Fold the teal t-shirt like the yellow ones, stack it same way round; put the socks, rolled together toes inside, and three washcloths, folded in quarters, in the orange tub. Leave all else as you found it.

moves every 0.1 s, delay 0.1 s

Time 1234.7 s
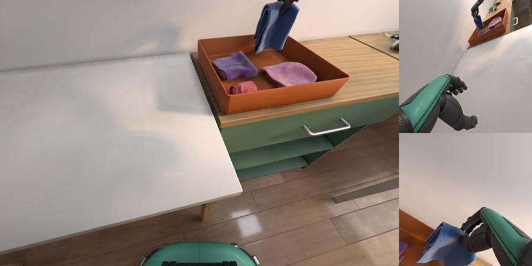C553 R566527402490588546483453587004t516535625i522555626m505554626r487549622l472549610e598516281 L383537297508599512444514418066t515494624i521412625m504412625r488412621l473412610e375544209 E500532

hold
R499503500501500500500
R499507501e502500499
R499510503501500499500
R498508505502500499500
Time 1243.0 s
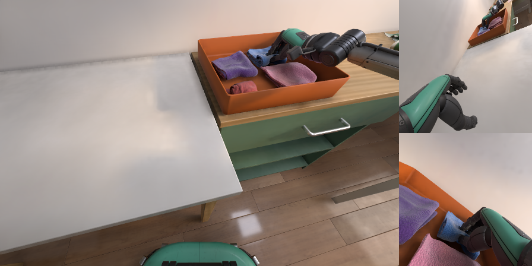C553 R568561391485583554478444580004t516535625i523554627m502554627r487550622l472550610e613530268 L383537297508599512444514418066t515494624i521412625m504412625r488412621l473412610e375544209 E500532

R499497500491500498500t499475500i498526499m501523499r499528500l500528500
R500496500491500497500t499472500i498525498m501520498r501517498
R500496500491500497500t500483499i499516498m502512498r502508498
R500497499491500498500t500496499i500505499m500506499r502505499l502506499
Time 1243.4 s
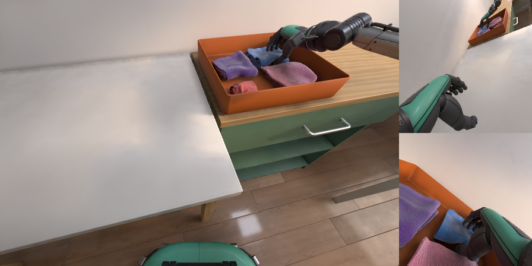C553 R568561391488589544476455586047t515515625i521578626m504576626r486578623l471578611e610524270 L383537297508599512444514418066t515494624i521412625m504412625r488412621l473412610e375544209 E500532

R500496499491500498500t500501500m500503500e492491508
R499497500492499498500
R499496500493500498500
R500497499493500498500
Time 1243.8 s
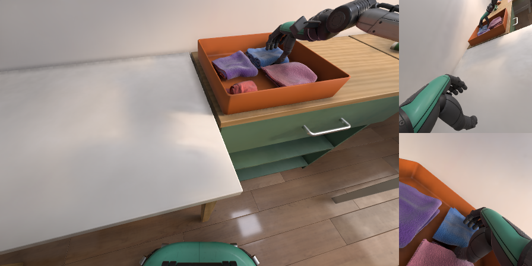C553 R568560390491595530474468591057t515511624i521583625m504582625r488583622l473584610e607521273 L383537297508599512444514418066t515494624i521412625m504412625r488412621l473412610e375544209 E500532

R501496499494500498500
R499496499494500498500
R499495499495500498500
R500494500497500499500
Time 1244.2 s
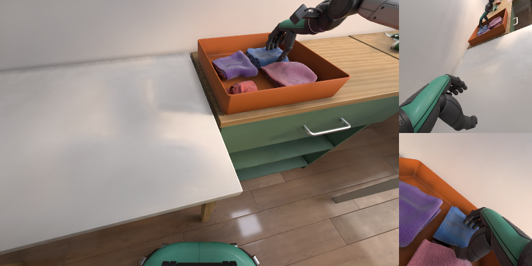C553 R568559390494597522474477594057t515511624i521583625m504582625r488583622l473584610e604519276 L383537297508599512444514418066t515494624i521412625m504412625r488412621l473412610e375544209 E500532

R501492500498500499500
R501489499
R500486499
R500483499501500501500
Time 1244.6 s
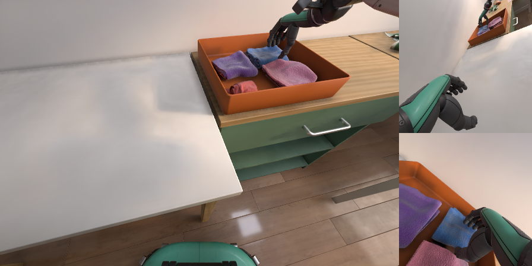C553 R568555389495598519473481594057t515511624i521583625m504582625r488583622l473584610e602517277 L383537297508599512444514418066t515494624i521412625m504412625r488412621l473412610e375544209 E500532

R499480498
R500478498502500501500
R500476498e501491496
R501477498502500500500e501490496
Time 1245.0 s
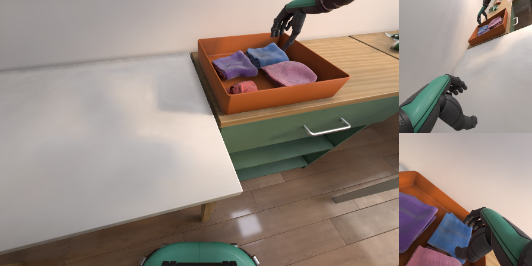C553 R568547389494598520474479594057t515511624i521583625m504582625r488583622l473584610e603515277 L383537297508599512444514418066t515494624i521412625m504412625r488412621l473412610e375544209 E500532

R500480498502500500500e501491496
R500489499e500496499
hold
hold
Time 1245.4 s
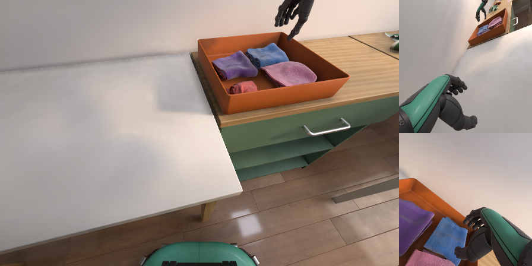C553 R568539389494597523474476594057t515511624i521583625m504582625r488583622l473584610e603512276 L383537297508599512444514418066t515494624i521412625m504412625r488412621l473412610e375543209 E500532

R500499500501500500500
hold
hold
R500494496t500498500i500502501m500503501r500503500l500503500
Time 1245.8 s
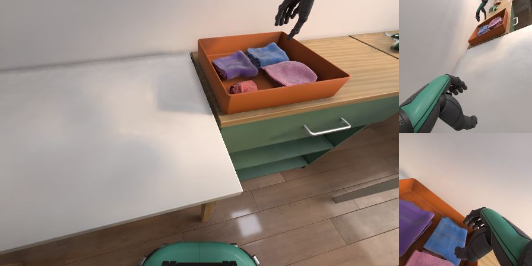C553 R568539389494597524474476593057t515511624i521583625m504582625r488583622l473584610e603512275 L383537297508599512444514418066t515494624i521412625m504412625r488412621l473412610e375544209 E500532

R499487491500501501500t500492500i500508501m500508501r500508500l500505499
R498482487501502501500t500487500i500513500m500513500r500513500l500509498
R497482484501502500500t500483500i500516500m500516500r500516500l500512495
R496483482500502500500t500485499i500513499m500514500l500512495
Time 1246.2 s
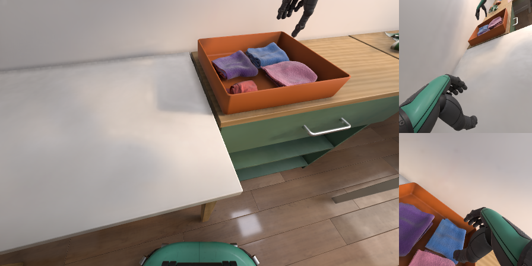C553 R568534385493597525476474594076t515501625i521593626m504593626r488593622l473592608e605510273 L383537297508599512444514418066t515494624i521412625m504412625r488412621l473412610e375543209 E500532

R495485481500502501500m500509500r500509499l499509496
R494486478501502501500i500502499
R492486475501502500500
R490487472500502500500r500501500e510492484
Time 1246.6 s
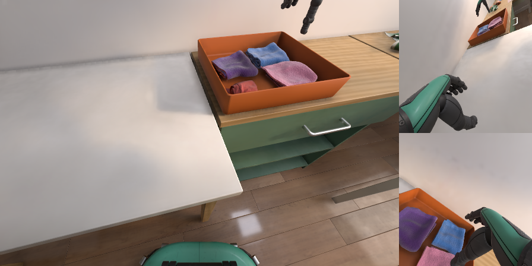C553 R565527376494596526479473594096t515489624i521601626m504604626r487604621l472603603e610508268 L383537297508599511444514418066t515494624i521412625m504412625r488412621l473412610e375543209 E500532

R489488471500503500500i500504499
R488490469500503500500
R488492469500503500500
R488494469500503500500
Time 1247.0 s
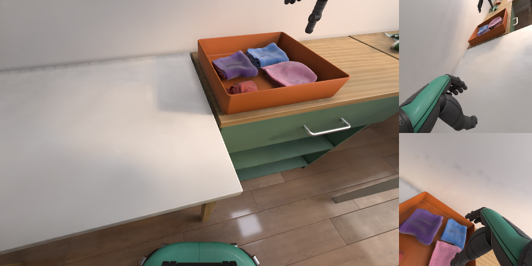C553 R560523363495596527483472594096t515489623i521603625m504604626r487605621l472603603e614506261 L383537297508599512444514418066t515494624i521412625m504412625r488412621l473412610e375544209 E500532

R488496470500503500500
R488497471499503500500
R488497471499503500500
R489498473499503500500
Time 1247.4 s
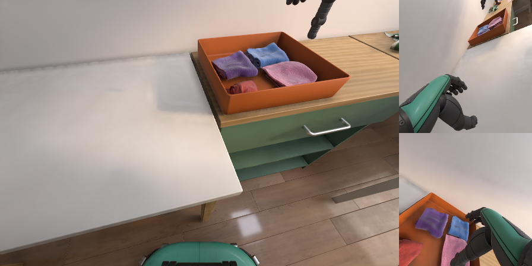C553 R555521350496596528487472595096t515489623i521604625m504604626r487605621l472603603e617507256 L383537297508599512444514418066t515494624i521412625m504412625r488412621l473412610e375544209 E500532

R490498474500503500500e503497492
R491498476500503500500e503496492
R491499478499503500500
R492500481499502500500
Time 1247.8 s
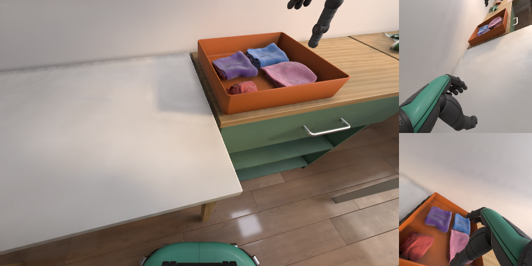C553 R551520339497596528492472596096t515489623i521604625m504604626r487605621l472603603e619506252 L383537297508599512444514418066t515494624i521412625m504412625r488412621l473412610e375544209 E500532

R493500484499502500500
R497499491
R499499497500500500500
hold
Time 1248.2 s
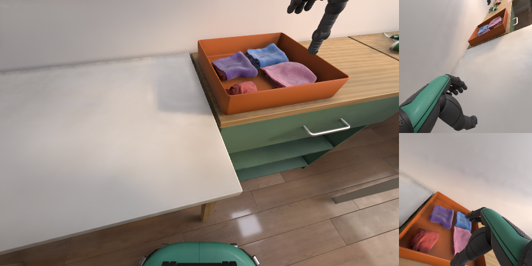C553 R549521334498596527494472596096t515489623i521604625m504604626r487605621l472603603e619506251 L383537297508599512444514418066t515494624i521412625m504412625r488412621l473412610e375544209 E500532

hold
hold
hold
hold
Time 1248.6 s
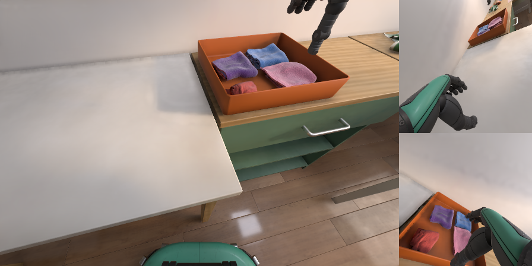C553 R549521334498596528494472596096t515489623i521604625m504604626r487605621l472603603e620506251 L383537297508599512444514418066t515494624i521412625m504412625r488412621l473412610e375544209 E500532

hold
hold
hold
hold
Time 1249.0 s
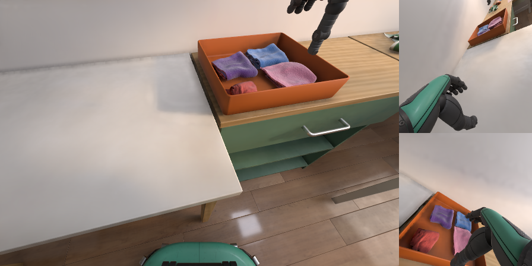C553 R549521334498596528494472596096t515489623i521604625m504604626r487605621l472603603e619506251 L383537297508599512444514418066t515494624i521412625m504412625r488412621l473412610e375544209 E500532

done
